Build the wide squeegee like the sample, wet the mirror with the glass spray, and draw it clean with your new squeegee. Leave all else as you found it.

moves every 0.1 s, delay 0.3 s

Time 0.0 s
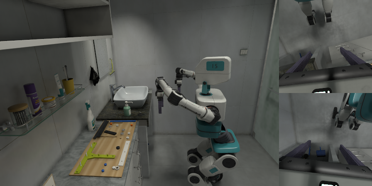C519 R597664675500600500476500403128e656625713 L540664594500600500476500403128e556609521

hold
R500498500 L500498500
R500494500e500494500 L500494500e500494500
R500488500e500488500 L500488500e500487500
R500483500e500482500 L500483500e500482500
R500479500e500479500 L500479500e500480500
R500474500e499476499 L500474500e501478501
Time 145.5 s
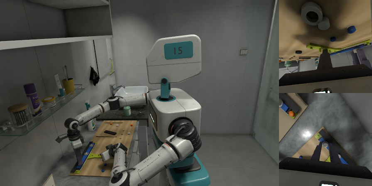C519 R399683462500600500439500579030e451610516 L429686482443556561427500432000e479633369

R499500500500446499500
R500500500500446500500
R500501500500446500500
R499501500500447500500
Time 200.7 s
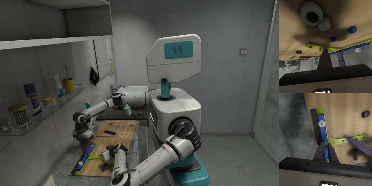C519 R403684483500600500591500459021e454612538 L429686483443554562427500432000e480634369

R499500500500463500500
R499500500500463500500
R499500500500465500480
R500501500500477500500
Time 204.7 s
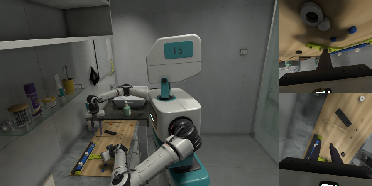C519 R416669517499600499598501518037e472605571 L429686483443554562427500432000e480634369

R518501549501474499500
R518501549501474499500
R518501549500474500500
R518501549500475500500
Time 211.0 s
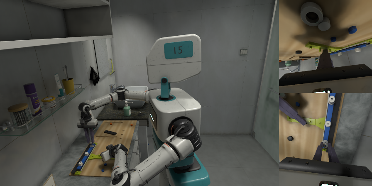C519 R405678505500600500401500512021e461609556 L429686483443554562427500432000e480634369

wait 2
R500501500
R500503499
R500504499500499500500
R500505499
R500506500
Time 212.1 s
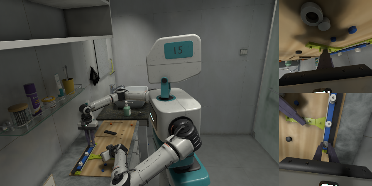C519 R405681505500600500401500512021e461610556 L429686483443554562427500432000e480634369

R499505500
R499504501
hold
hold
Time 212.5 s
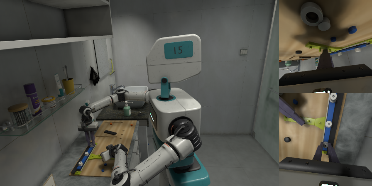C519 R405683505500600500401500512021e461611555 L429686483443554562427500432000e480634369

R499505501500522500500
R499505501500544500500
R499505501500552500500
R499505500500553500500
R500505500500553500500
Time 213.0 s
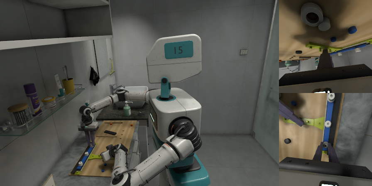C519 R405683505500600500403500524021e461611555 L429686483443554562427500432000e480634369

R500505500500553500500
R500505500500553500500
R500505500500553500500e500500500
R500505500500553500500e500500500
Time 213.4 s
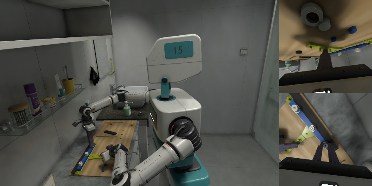C519 R405683505500600500448500585021e461612555 L429686483443554562427500432000e480634369

R500505500500553500500e500502500
R500505499500553500500e500502500
R500505499500552500500
R500505499500552500500
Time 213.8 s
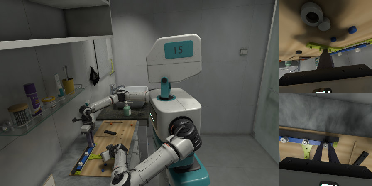C519 R405683505500600500514500599021e461612555 L429686483443554562427500432000e480634369

R500505499500553500500
R500505499499553500500
R499505499499553500500
R499505498500553500500
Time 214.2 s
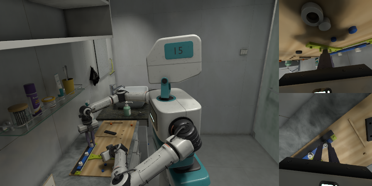C519 R405683505500600500585500553021e461613555 L429686483443554562427500432000e479634369

R499505498500549500500
R499505498499531500500
hold
hold
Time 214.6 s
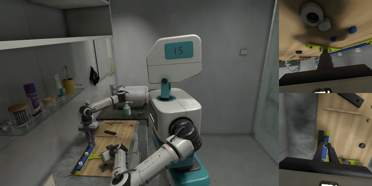C519 R406683505500600501597500477021e461614555 L429686483443554562427500432000e479634369

hold
R499501500500500500500
hold
hold
hold
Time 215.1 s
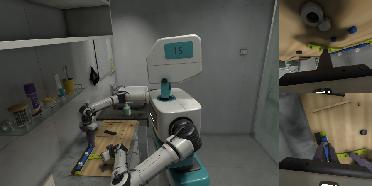C519 R406683505500600500587500451021e461614555 L429686483443554562427500432000e479634369

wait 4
R499503500500499500510
R499505499500495500508
R499505499500477500500
R499505499500457500500
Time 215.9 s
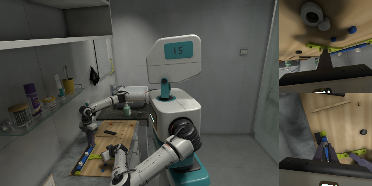C519 R406683505500600500588500452021e461614555 L429686483443554562427500432000e479634369

R499503500500447500500
R499500500499446500500
R499499500500446500500
R499500500500446500500
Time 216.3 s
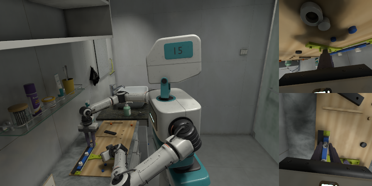C519 R406684505500600501600500494029e461614555 L429686483443554562427500432000e479634369

R499500500500445500500
R499501500500445500500
R500501500500446500500
R500501500500446499500
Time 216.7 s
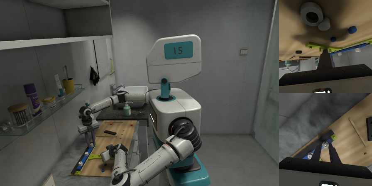C519 R405684505500600500580500560029e461614555 L429686483443554562427500432000e479634369

R499500501500446500500
R499500501500446500500
R499500501500446500500
R499500500500446500500
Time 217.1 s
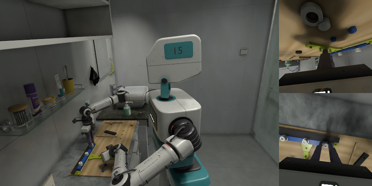C519 R406684505500600500510500599029e461613555 L429686483443554562427500432000e479634369

R499500500500446500500e499494500
R500501500500445500500
R499501500500445500500
R499500500501446499500
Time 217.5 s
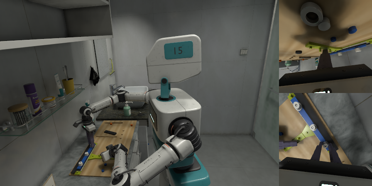C519 R405684505500600500427500569029e461613555 L429686483443554562427500432000e479634369

R499500500501446499500
R500500500500446500500
R500501500500446500500
R499501500500446500500
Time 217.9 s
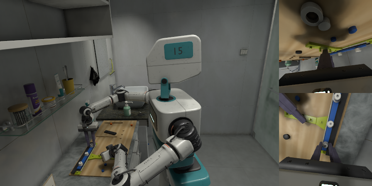C519 R405684505500600500400500494029e461611555 L429686483443554562427500432000e479634369

R499500500500446499500
R499500500500446499500
R499500500500445500500
R500501500500445500500
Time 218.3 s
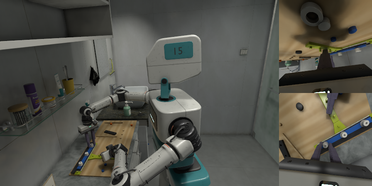C519 R405684505499600500428500430029e461611555 L429686483443554562427500432000e479634369

R500501500500446500500
R499500500500450500486
R499500501501467500500
R499501501501490500500
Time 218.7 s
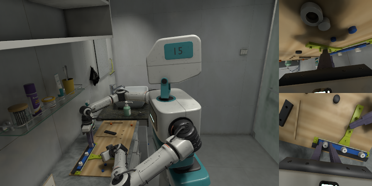C519 R405683505500600500513500401029e461611555 L429686483443554562427500432000e479634369

R500501500500520500500
R499501500500543500500e501497501
R500501500500553500500
R500501500500555500492
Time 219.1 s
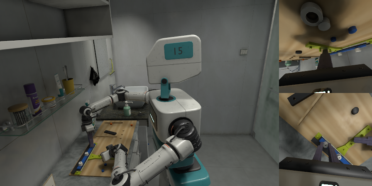C519 R405683505500600500545500411021e461611555 L429686483443554562427500432000e479634369

R500501500499555500500
R500501500499555500500
R499501500499555500500
R499501499500555500500
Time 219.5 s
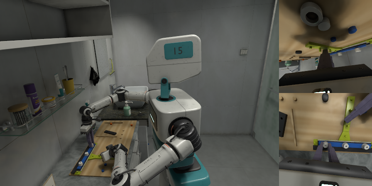C519 R405683505500600500469500405021e461610555 L429686483443554562427500432000e479634369

R499501499500554500500
R499501499499554501500
R499501500499555501500
R499501500499555500500e500497501
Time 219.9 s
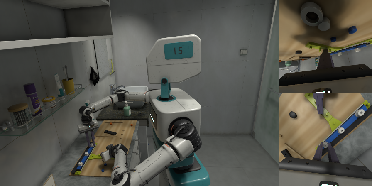C519 R405683505500600501409500459021e461611555 L429686483443554562427500432000e479634369

R499501500500555500500
R499501499500555501500
R499501499500555501500
R499501500500554501500
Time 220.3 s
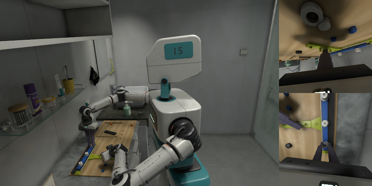C519 R405683505500600500408500538021e461611555 L429686483443554562427500432000e479634369

R499501500500554500500
R499501500500555500500
R499501500500555501500
R499501500500555501500
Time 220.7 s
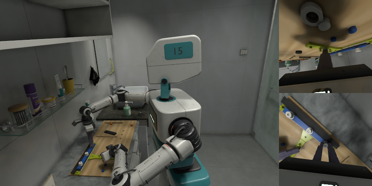C519 R406683505500600500465500594021e461612555 L429686483443554562427500432000e479634369

R499501500500555500500
R499501500500555500500
R499501500500555500500
R499501500500555500500
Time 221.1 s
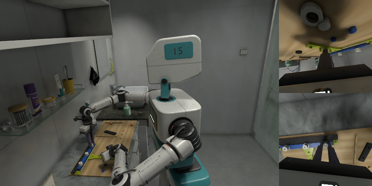C519 R406683505500600500545500589021e461613555 L429686483443554562427500432000e479634369

R499501500500554500500
R499501500500554500500
R499501500500555500500
R499501500500551500500e501498501
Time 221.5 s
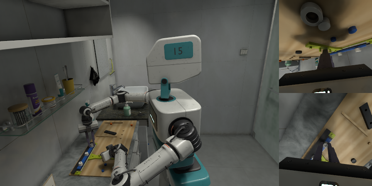C519 R405683505500600500596500527021e461614555 L429686483443554562427500432000e479634369

R499501500500532500500
R499501500500512500500
hold
hold
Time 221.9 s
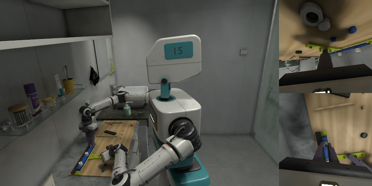C519 R405683505500600500591500459021e461614555 L429686483443554562427500432000e479634369

R499501500500499500510
R499501500500494500509 L500508498
R499501500500475500500
R499501500500456500500
R499501500500448500500
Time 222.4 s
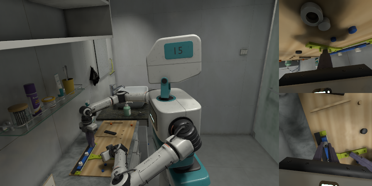C519 R405683505500600500587500450021e461614555 L429686483443554562427500432000e479634369

R500501500500446500500
R500500500500445500500
R499500500500445500500
R499501500500446500500
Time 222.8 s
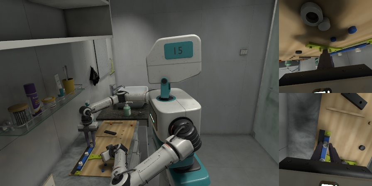C519 R405684505500600500600500503030e461614555 L429686483443554561427500432000e479634369

R499501500500446500500
R500500501500445500500
R500500501500445500500
R499501500500446500500
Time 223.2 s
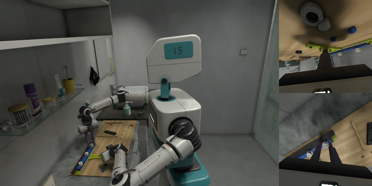C519 R405683505500600500566500575030e461613555 L429686483443554561427500432000e479634369

R499501500500446499500
R499500500500446499500
R499500500500445500500
R500501500500445500500
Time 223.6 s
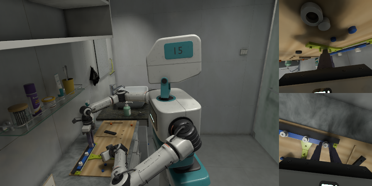C519 R405683505500600500490500600030e461613555 L429686483443554561427500432000e479634369

R500501500500446500500e500495501
R499500500500446500500
R499500500500446500500
R499501500500446500500
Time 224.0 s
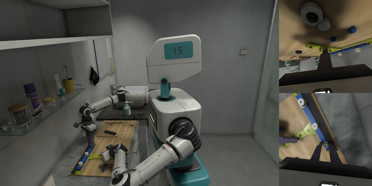C519 R405683505500600500427500568030e461613555 L429686483443554561427500432000e479634369

R500501501500445500500
R500501501501445499500
R499501500501446499500
R499500499500446500500
